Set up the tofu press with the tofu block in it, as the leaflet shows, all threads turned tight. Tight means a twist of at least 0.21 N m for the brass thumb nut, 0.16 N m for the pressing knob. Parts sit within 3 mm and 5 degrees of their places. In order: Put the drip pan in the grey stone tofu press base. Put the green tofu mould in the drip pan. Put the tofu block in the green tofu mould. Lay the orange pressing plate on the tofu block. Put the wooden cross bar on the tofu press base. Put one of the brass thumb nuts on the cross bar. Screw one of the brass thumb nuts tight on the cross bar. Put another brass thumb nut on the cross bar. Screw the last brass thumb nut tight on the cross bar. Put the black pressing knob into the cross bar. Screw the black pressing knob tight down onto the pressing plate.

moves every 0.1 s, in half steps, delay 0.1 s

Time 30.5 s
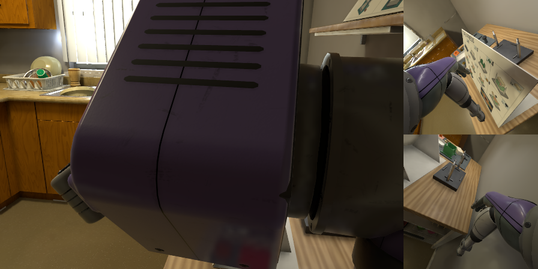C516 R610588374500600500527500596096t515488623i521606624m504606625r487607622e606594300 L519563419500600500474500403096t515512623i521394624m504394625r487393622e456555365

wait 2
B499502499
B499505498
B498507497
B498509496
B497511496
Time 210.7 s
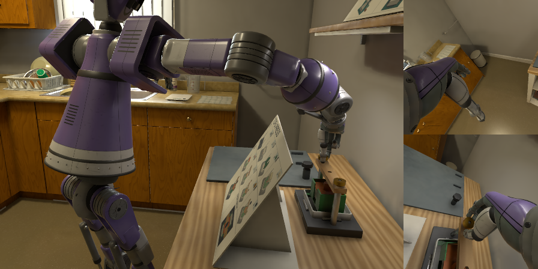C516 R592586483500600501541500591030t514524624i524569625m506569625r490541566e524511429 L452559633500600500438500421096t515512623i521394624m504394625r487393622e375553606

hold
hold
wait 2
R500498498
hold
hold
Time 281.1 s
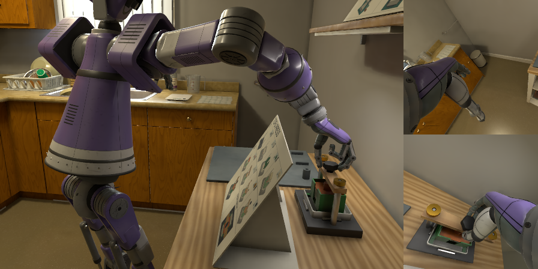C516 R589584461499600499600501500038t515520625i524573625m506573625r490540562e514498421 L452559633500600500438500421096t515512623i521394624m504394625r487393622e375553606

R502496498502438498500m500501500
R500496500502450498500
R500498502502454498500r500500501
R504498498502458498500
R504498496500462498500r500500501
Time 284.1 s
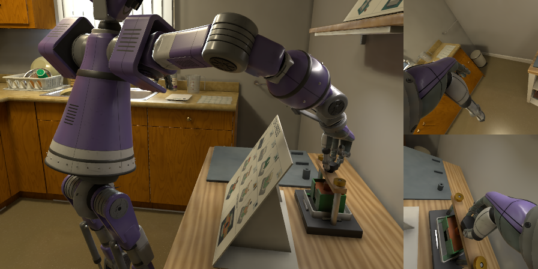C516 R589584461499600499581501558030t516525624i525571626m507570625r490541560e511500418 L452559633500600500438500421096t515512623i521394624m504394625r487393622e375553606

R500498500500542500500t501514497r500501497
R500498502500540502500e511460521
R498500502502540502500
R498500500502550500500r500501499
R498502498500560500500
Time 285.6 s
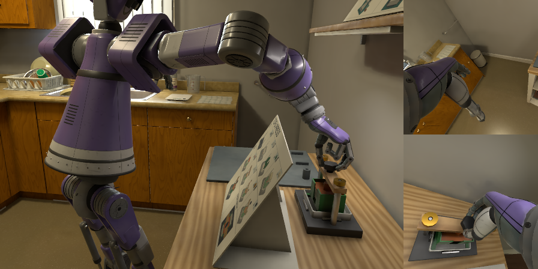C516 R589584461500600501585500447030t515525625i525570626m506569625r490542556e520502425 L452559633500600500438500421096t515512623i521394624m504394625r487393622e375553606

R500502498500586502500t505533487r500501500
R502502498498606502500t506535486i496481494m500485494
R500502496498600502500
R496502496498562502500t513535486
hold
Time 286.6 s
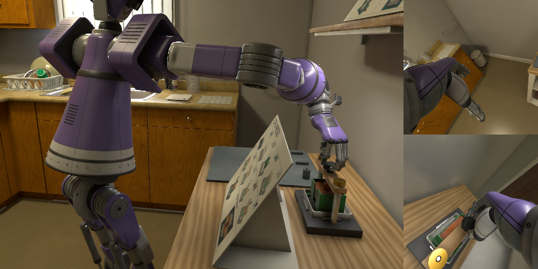C516 R589584461500600500521500402028t507525624i526567625m507568625r490543556e530515437 L452559633500600500438500421096t515512623i521394624m504394625r487393622e375553606

Rt500499500m501502500
Rt500499500i499502500m500503500
Rt500499500i500502500m500503500
Rt501495500i500506500m500506500r500499501
Rt505489500i499510500m500511501r500498505
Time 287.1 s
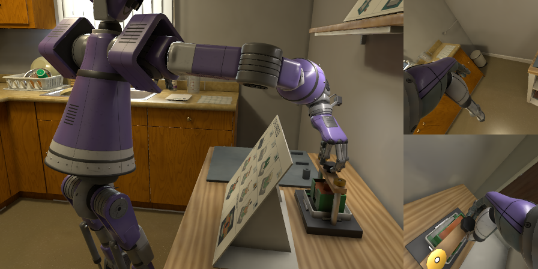C516 R589584461500600500521500402040t508520624i525573625m507575625r490542557e530515436 L452559633500600500438500421096t515512623i521394624m504394625r487393622e375553606

Rt506486500i499514500m499515501r500499505
Rt505490500i499510500m499510500r500499506
Rt503496500m499504500r500499505
Rt502499500m500499500
Rm500499500
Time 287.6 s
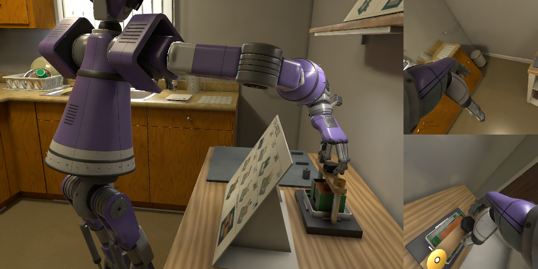C516 R589584461500600500521500402063t514508624i524585625m506586625r490540565e530515436 L452559633500600500438500421096t515512623i521394624m504394625r487393622e375553606

Rr500500501
R500496500
R500478500
R498458500500498500500
R488442501500490500500
R478430504500480500500
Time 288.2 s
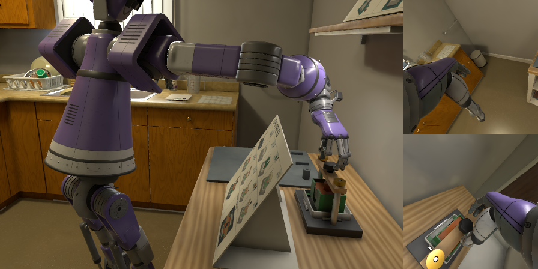C516 R589578461500600500522500403063t515508624i524585625m506585625r490541566e528512434 L452559633500600500438500421096t515512623i521394624m504394625r487393622e375553606

R470428504500474500500
R468430504500472500500e467470464
R474442504500476500500
R480458503500482500500
R488476503500488500500
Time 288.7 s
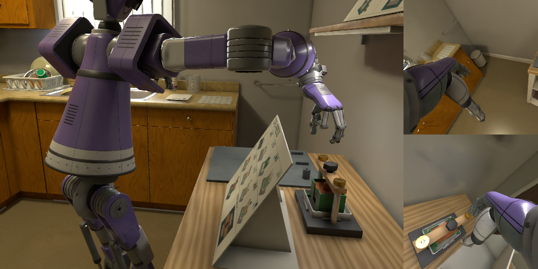C516 R581560462500600500544500410063t515508624i524585625m506585625r490541566e521505426 L452559633500600500438500421096t515512623i521394624m504394625r487393622e375553606

hold
R500500500500500502500
hold
hold
hold
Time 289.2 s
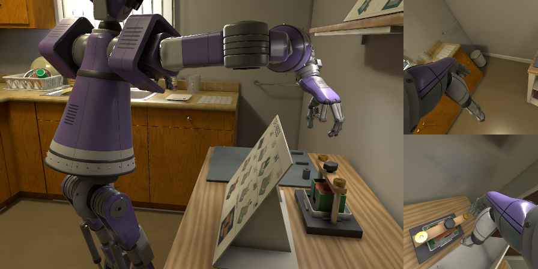C516 R580558462500600500547500412063t515508624i524585625m506585625r490541566e520504426 L452559633500600500438500421096t515512623i521394624m504394625r487393622e375553606

hold
hold
hold
hold
hold
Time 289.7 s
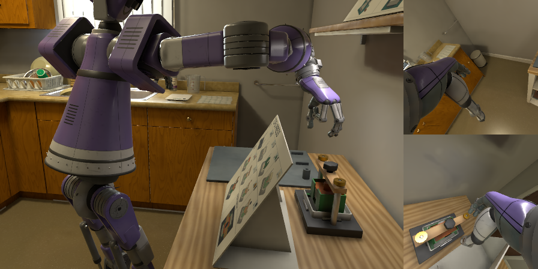C516 R580558462500600500547500412063t515508624i524585625m506585625r490541566e520504426 L452559633500600500438500421096t515512623i521394624m504394625r487393622e375553606

hold
hold
hold
hold
hold
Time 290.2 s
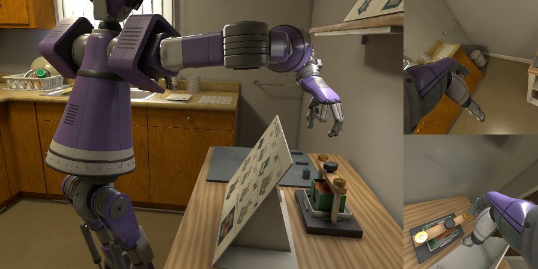C516 R580558462500600500547500412063t515508624i524585625m506585625r490541566e520504426 L452559633500600500438500421096t515512623i521394624m504394625r487393622e375553606

done
